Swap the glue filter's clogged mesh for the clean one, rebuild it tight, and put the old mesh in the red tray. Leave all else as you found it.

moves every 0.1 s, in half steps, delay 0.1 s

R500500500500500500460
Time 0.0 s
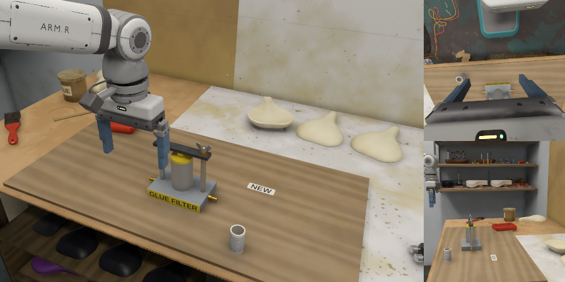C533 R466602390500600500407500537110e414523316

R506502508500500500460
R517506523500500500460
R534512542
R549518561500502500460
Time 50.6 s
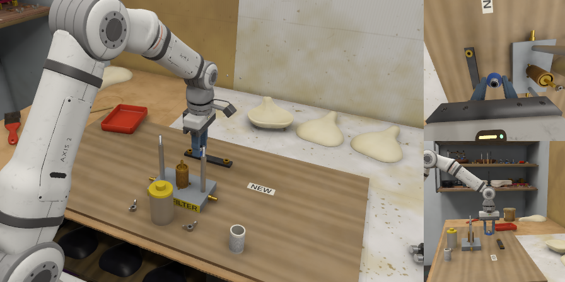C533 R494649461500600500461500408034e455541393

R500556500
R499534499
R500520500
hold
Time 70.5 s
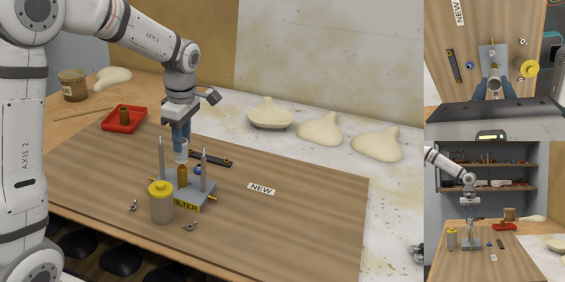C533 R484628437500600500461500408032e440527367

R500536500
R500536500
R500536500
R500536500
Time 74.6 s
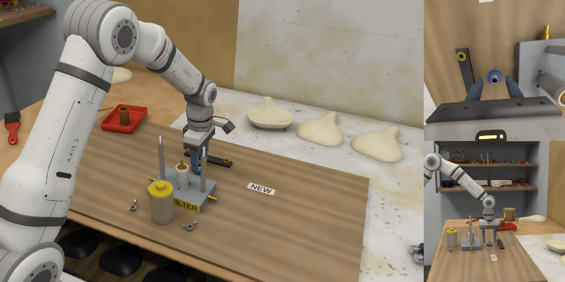C533 R494660462500600500461500408050e457545397

R500518500
hold
R500500500
R500500500500500500480
hold
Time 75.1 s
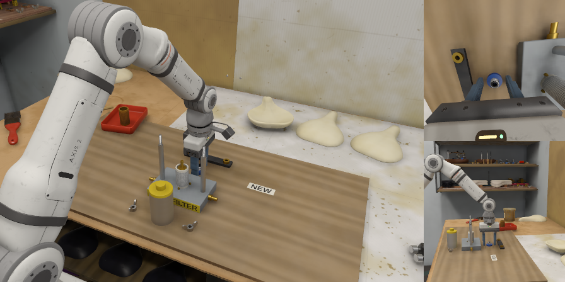C533 R494663462500600500461500408050e458546398

hold
hold
hold
hold
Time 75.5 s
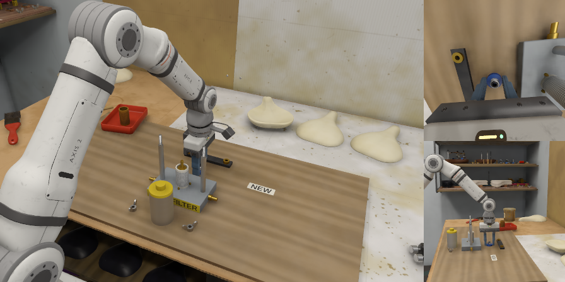C533 R494663462500600500461500408034e458546398

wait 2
R500482500
R500462500
R499432499
R500412497
R500400497
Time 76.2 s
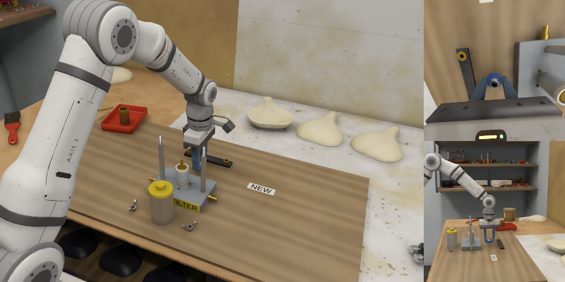C533 R494655462500600500461500408034e456543395

R499400496
R493416487
R489434475
R485460462
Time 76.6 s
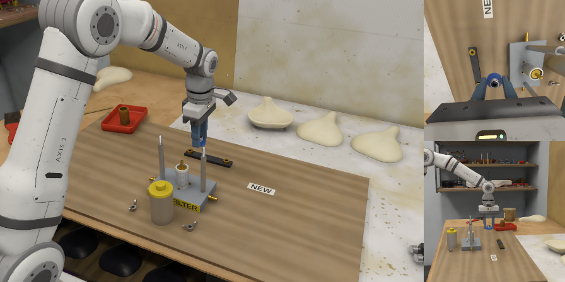C533 R493636460500600500461500408034e452537388

R480478452
R475494443
R472498438
R473500439
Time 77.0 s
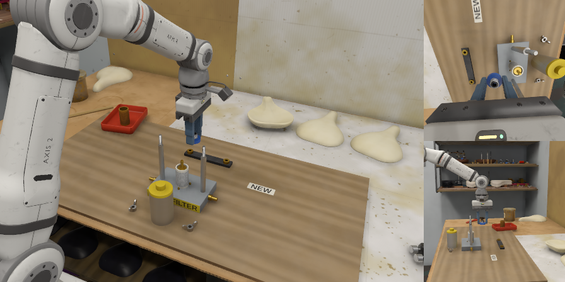C533 R489630449500600500461500408034e445530376

R476502445
R480508458
R486514469
R493520482
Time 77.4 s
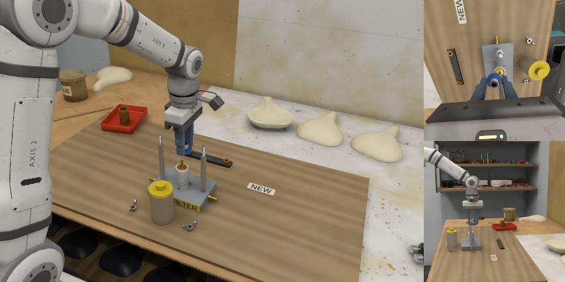C533 R484631439500600500461500408034e442528369

R496522490
hold
R500504500
R500500500
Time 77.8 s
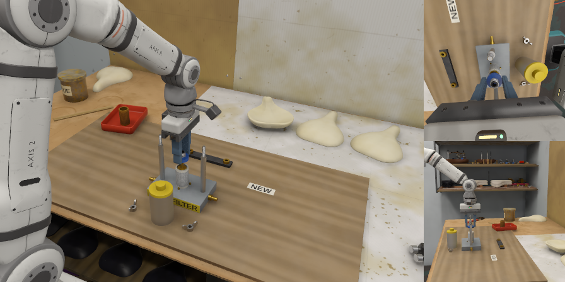C533 R484635437500600500461500408034e442528369

hold
R500500500
hold
R500502500
R500506500
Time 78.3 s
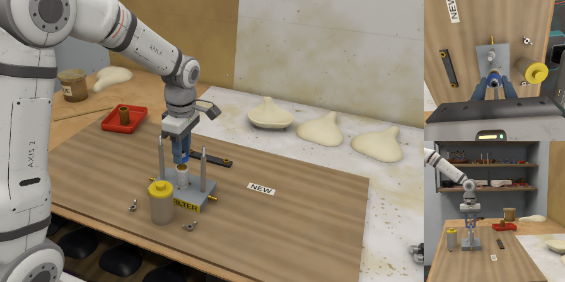C533 R484635437500600500461500408034e442528370

R500508500
R500510500
R500510500
R500510500
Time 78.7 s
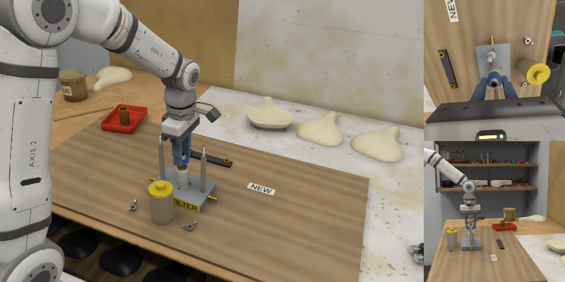C533 R484637437500600500461500408034e442528370

R500508500
R500510500
R500510500
R500510500
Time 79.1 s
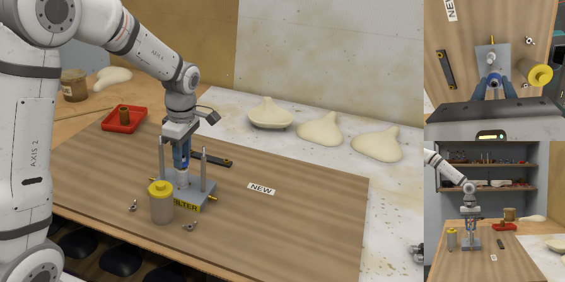C533 R484639437500600500461500408034e443528371

R500510500
R500510500
R500508500
R500504500
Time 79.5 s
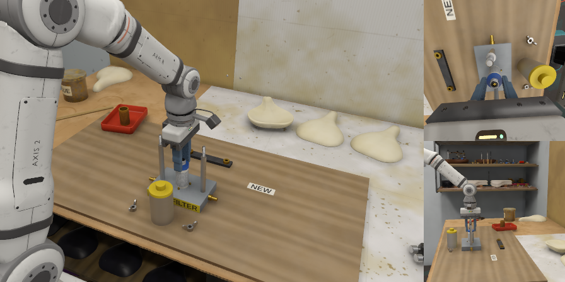C533 R484641437500600500461500408034e444529372

hold
hold
R500502500500500500513
hold
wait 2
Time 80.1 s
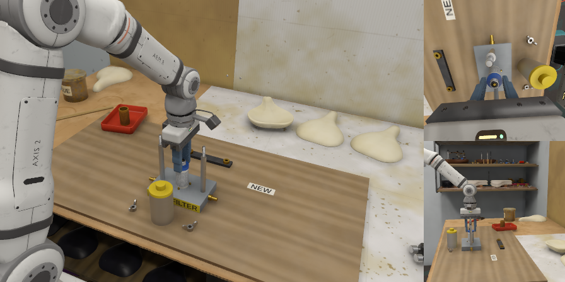C533 R484641437500600500461500408045e444529373

hold
hold
R500490500
R500474500
R497456492
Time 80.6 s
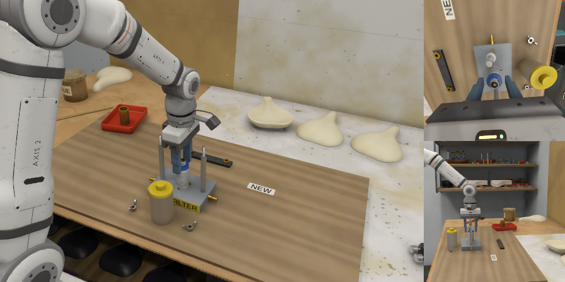C533 R484640437500600500461500408047e443529371

R490442476
R477446452500500500525
R465468425
R461494412
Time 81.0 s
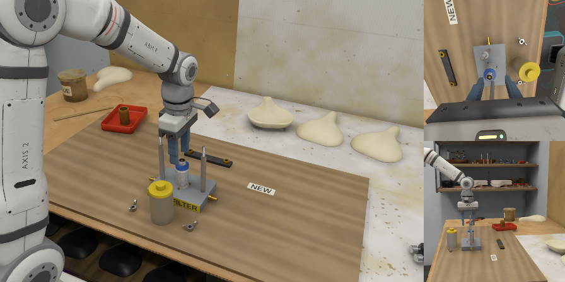C533 R482631433500600500461500408047e439526364

R462506411
R470514431
R482522456
R492522480
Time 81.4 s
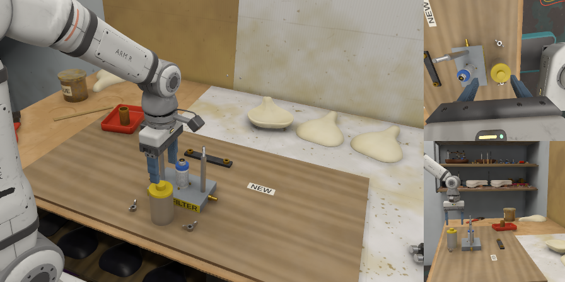C533 R474631414500600500461500408072e429523349

hold
R499500499
hold
hold
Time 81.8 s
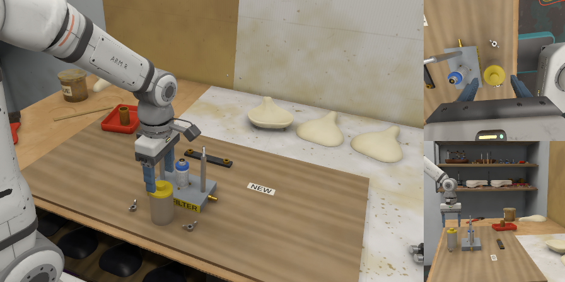C533 R473634413500600500461500408072e429523349

R500516500
R500532500
R500550500
R500556500
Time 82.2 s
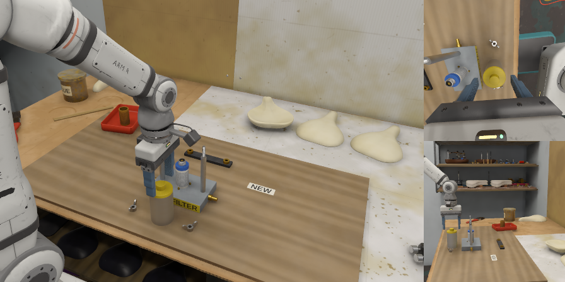C533 R473639413500600500461500408072e431524352

R499550501
R499538501
R500520500
hold
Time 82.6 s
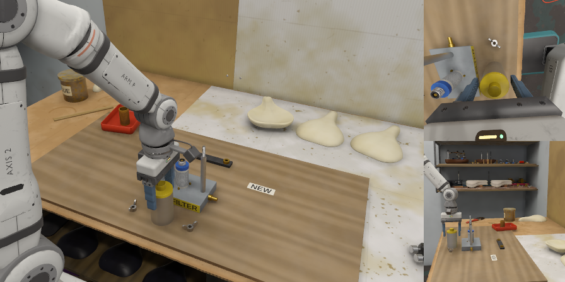C533 R473648413500600500461500408072e435525358

hold
R500500500500500500474
R500500500
hold
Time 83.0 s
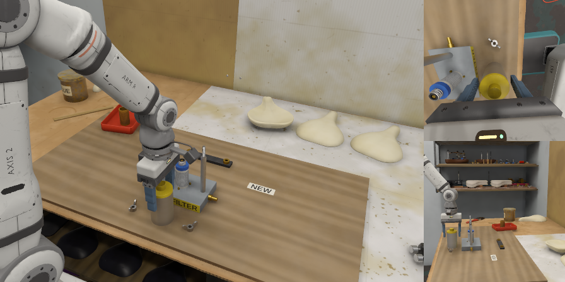C533 R473648413500600500461500408069e435525358

hold
hold
hold
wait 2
R500482500
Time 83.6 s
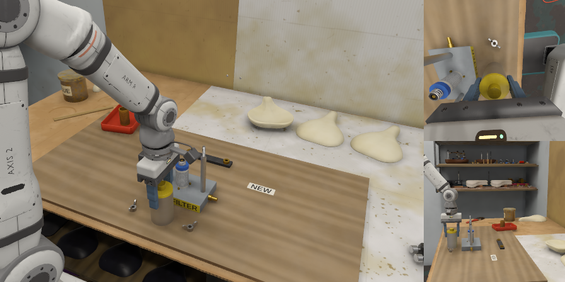C533 R473648413500600500461500408056e435525358

R500460500
R500430500
R500408500
R500394503
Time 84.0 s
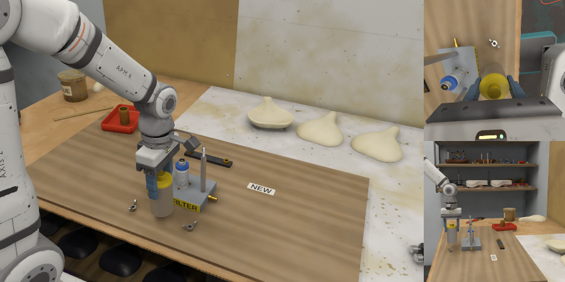C533 R473635413500600500461500408056e430523350

R506394511
R518412538
R531438568
R539468591
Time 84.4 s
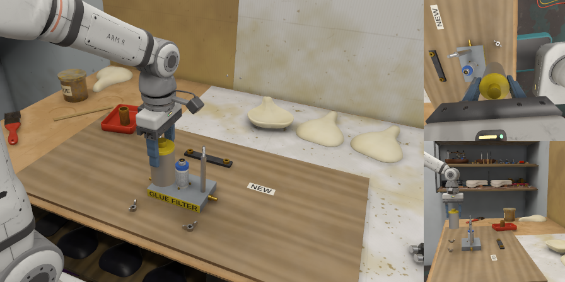C533 R475618418500600500461500408056e427523346

R542492593
R534516576
R523534554
R513548527
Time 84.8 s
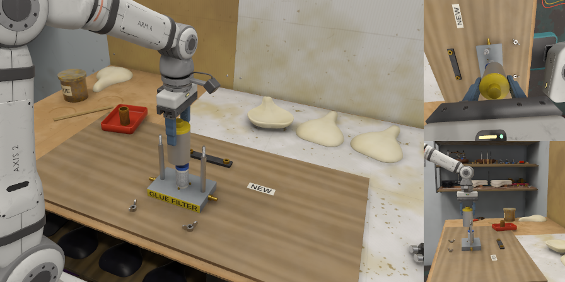C533 R483619436500600499461499408056e438526363

R506558508
R500562500
R499560499
R499552499
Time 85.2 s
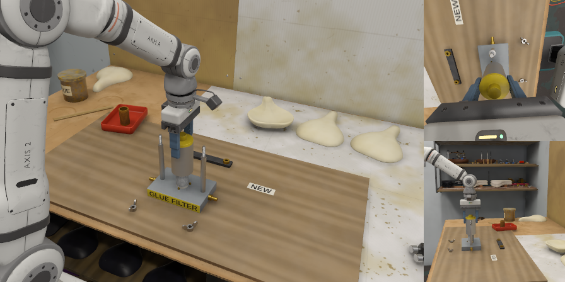C533 R484630437500600500461500408056e440527367

R501540499
R500522500
hold
R499498499
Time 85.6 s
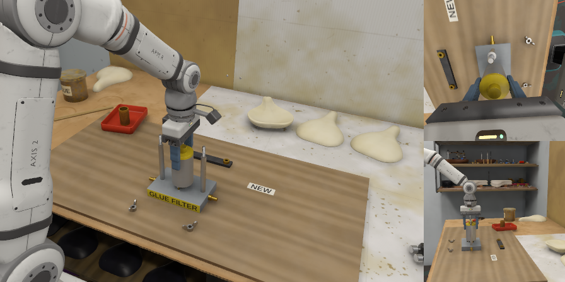C533 R484638437500600500461500408056e443528371

hold
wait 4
R500502500
R500506500
R500508500
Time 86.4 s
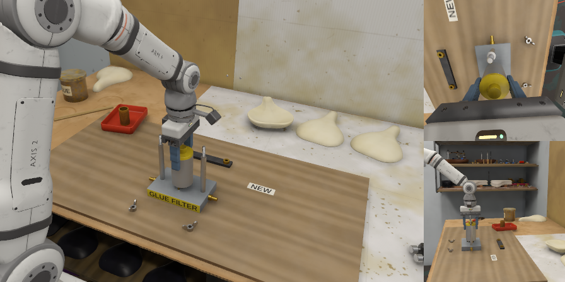C533 R484638437500600500461500408056e443528371

R500508500
R500510500
R499510499
R499506499
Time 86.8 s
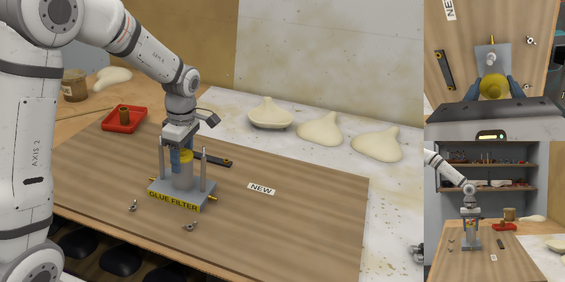C533 R484641437500600500461500408056e443529372

hold
R500500500
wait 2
R500502500500500500513
hold
